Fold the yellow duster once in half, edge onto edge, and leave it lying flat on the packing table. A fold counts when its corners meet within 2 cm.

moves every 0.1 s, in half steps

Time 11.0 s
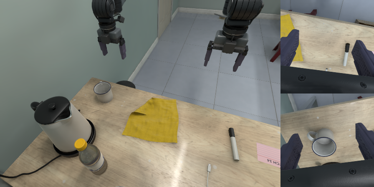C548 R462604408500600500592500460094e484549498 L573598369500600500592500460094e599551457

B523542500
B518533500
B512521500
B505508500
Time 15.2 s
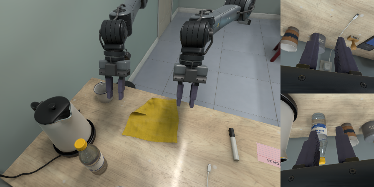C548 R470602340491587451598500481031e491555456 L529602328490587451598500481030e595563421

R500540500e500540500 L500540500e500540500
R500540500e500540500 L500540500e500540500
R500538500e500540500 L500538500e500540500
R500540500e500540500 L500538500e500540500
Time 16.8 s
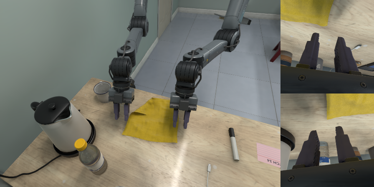C548 R470636340491587451598500481031e491591456 L529636328490587451598500481030e595598420

Le500508500
hold
hold
hold
hold
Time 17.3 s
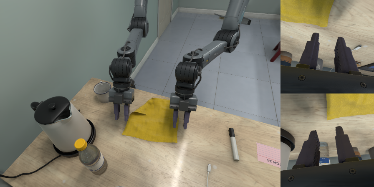C548 R470636340491587451598500481031e491592456 L529636328490587451598500481030e595599420

R507516483 L486516488
R514532466 L473530474498500499500
R516540458 L467540468
R515548465 L470548472
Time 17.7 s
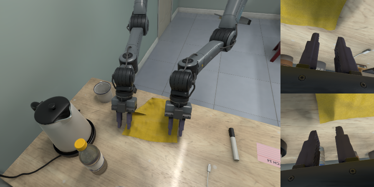C548 R473644332491587451598500481031e492586450 L523644323491586451598500481030e589596418

R511548481 L481550485
R506542494 L493544496
R503530499 L497530501
R501518498 L500518500
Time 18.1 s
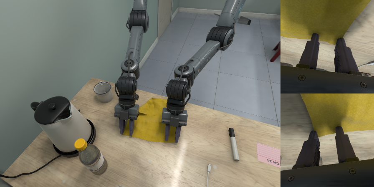C548 R474652331491587451598500481031e492579444 L521652322491586451598500481030e585593417

L501508498
hold
R501504503
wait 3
R501506503 L501506503
hold
R503506504500500500490 L501508503501500498490
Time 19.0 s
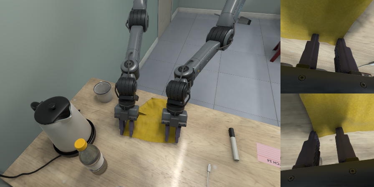C548 R474652330491587451598500481031e492578443 L521652321491586450598500481030e585593417

R503506504500500500490 L501506503501500498490
R505506503501500498490 L498506504500500500490
R511508501 L493506505
R514508503500500500490 L488506505
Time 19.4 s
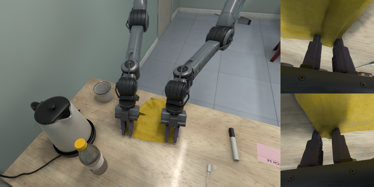C548 R475652330491586450598500481021e492578443 L520652321491586450598499481020e584593417

R514508503500500500490 L490506506503500499490
R511506504503500499495 L492506507503500499490
R507506504503500499495 L495506504500500500495
L500506504500500500495
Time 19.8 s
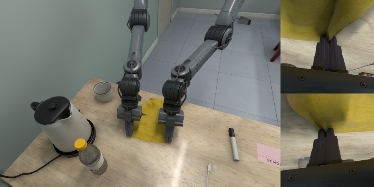C548 R477652330491586451598500481002e493578443 L518652322491586450598499481002e582591416

hold
hold
R502494505500502500500 L503494504
R502476505500504500500 L503476504503502499500
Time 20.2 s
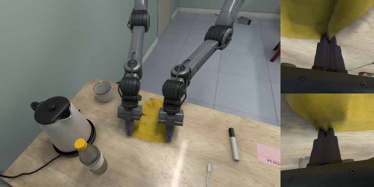C548 R477651330490586451598500480002e493579444 L518651322491587451598499481002e582592416

R500446504502506501500 L500446500502506501500
R498418504503508499500 L497420496502508501500
R499406506503510499500 L498408495503508499500
R500404512502510501500 L499404497503510499500
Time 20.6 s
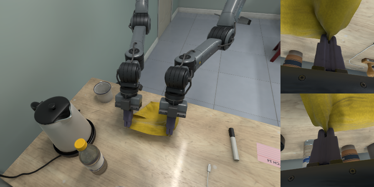C548 R477633332487587453597500474002e494584447 L518633322488587453597500475002e585592415

R502404513502510501500 L499402497503510499500
R502402513503510499500 L499402497503510499500
R501402514503510499500 L497402496503510499500
R503404515501510498500 L496404498503510499500
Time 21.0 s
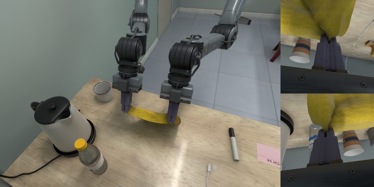C548 R478613335485588455595500468002e493584448 L518613321485588455595500468002e584589411

R503414515502510501500 L497412501500508500500
R503422515502508501500 L499424502500508500500
R502436513503506499500 L501438503503506499500
R503452511503506499500 L501450503503504499500
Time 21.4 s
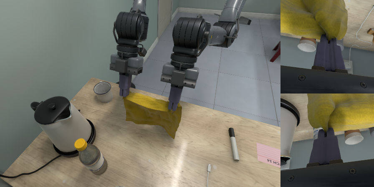C548 R479595338482588457592500462002e490581446 L518595322482589457592500462002e582584408

R502468505 L501468503
R500482504500502500500 L501482503500502500500
L501492503
R500498500
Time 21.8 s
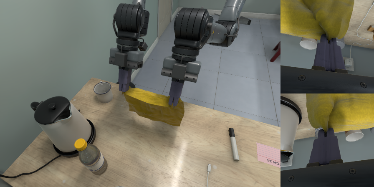C548 R479591339482588457592500460002e489579445 L518591322482589458592500461002e581582407

hold
hold
hold
hold
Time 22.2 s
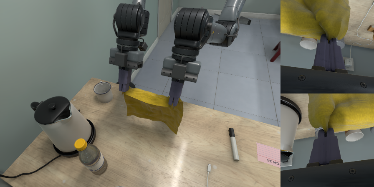C548 R479591339482588457592500460002e489579445 L518591322482589458592500461002e581582407

hold
hold
hold
hold
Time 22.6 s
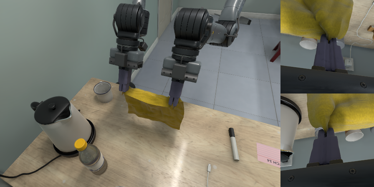C548 R479591339482588457592500460002e489579445 L518591322482589458592500461002e581582407

hold
hold
hold
hold
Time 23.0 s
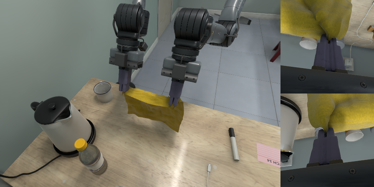C548 R479591339482588457592500460002e489579445 L518591322482589458592500461002e581583407

hold
hold
hold
hold
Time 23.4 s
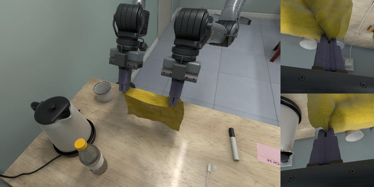C548 R479591339482588457592500460002e489579445 L518591322482589458592500461002e581583407

hold
hold
hold
R502506505 L503508504
R506516510 L504516509
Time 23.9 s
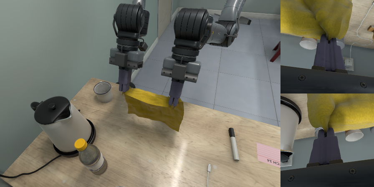C548 R479591339482588457592500460002e489580445 L518591322482589458592500461002e581583407

R509532521 L509530521498500499500
R511544529499500502500 L513542530
R516552538 L516554538499500502500
R519558545 L517558544499500502500
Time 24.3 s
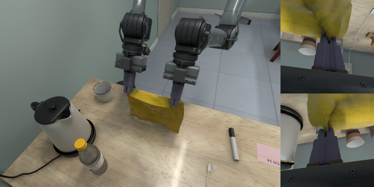C548 R481599344481588457592500460002e489587452 L520599327482588457592500461002e586591412

R519560545497500501500 L519560545497500501500
R519560545 L519560545
R521560545 L519560545
R519558545 L519560545498500499500
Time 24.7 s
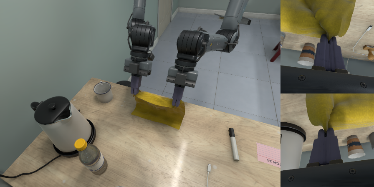C548 R486614356480587456592500460002e488597464 L525614339481588456592500461002e595600421

R517556544497500501500 L519558545
R517556544 L520556543499500502500
R516548538 L516548538499502502500
R513538530 L513538530
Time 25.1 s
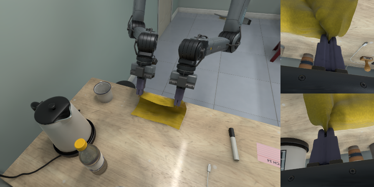C548 R490626365480587454592500460002e487603475 L529626348480587455592500461002e604606430

R508524518 L508524518498500499500
R504514509 L505514512
R503506504 L503506504
hold
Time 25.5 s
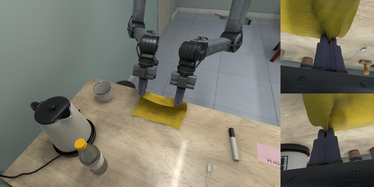C548 R492630368480587454592500460002e486605478 L530630351481587454592500461002e607607432

hold
hold
R497504494 L497504494
R492510485 L492510485
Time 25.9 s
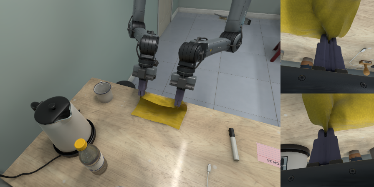C548 R491630367480587454592500460002e487605478 L530631350481587454592499461002e607607432

R486520472499498502500 L487520474
R482530463 L482530465
R480542462500498500500 L482542463500498500500
R482550463 L482550465
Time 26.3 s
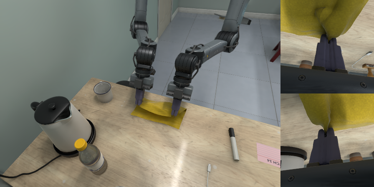C548 R487638359480587454592500462002e491604474 L526639343481587454592499461002e601606430

R486554472498498499500 L488554475
R491552484 L492552485499498502500
R495548493 L497544494
R497538496 L499536497
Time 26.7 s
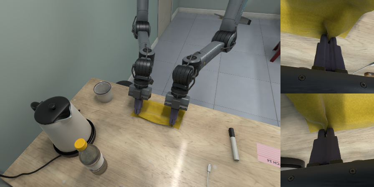C548 R485648356481587454593500462002e494603471 L524648340481587454593500462002e598605430

R499522497 L499524497
R500514500 L500516500
hold
hold
hold
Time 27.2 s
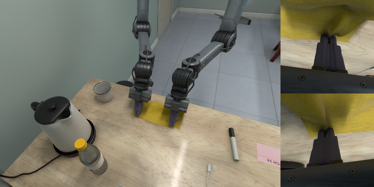C548 R485652355481586453593500462002e495603471 L524652339481586453593500462002e597605430

hold
R499502502500498500528 L503504499503500499528
R496502503 L504504500
R493502505502500501500 L509504500
R490502506 L513504498
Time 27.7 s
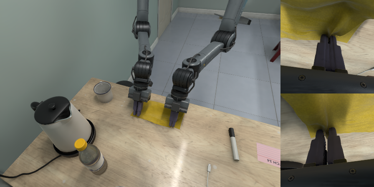C548 R484652356481586453593500463016e495603472 L525652339481587454593500462002e597605430

R490502506 L515504497
R490502506 L515504497
R491502504 L513504498
R493498505 L509500500
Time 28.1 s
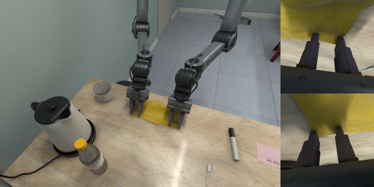C548 R482652356481587454593500463030e494603472 L527652338481587454593500462030e598605431

R495474509 L509476505
R501446514501500498500 L509446512501500498500
R507428529503500499500 L515428526503500499500
R510424549503500499500 L527426542
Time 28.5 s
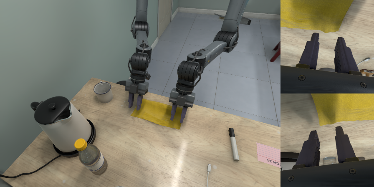C548 R482641360482587454593500463030e492605475 L530642341481587455593500462030e601606431

R515434565503500499500 L536432556504500497500
R515444569503500499500 L539444562
R511460556503500499500 L530460549503500499500
R508474539503500499500 L521474532
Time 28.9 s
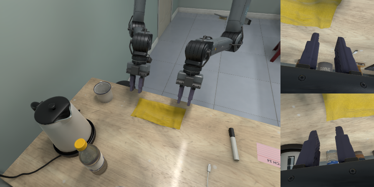C548 R485630373482588455593500463030e486607484 L537630352482588456593500462030e610609435

R504488518 L512488516
R502496505
L500500500
hold
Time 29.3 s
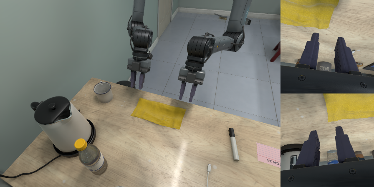C548 R486627377482588456593500463030e485607485 L539627355482588457593500462030e612609436

hold
hold
hold
hold
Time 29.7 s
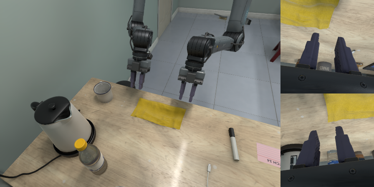C548 R486627377482588456593500463030e485607485 L539627355482588457593500462030e612609436

hold
hold
hold
hold
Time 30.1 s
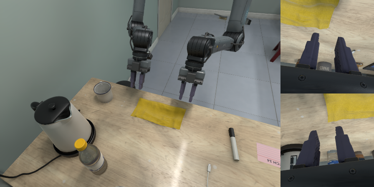C548 R486627377482588456593500463030e485607485 L539627355482588457593500462030e612609436

done
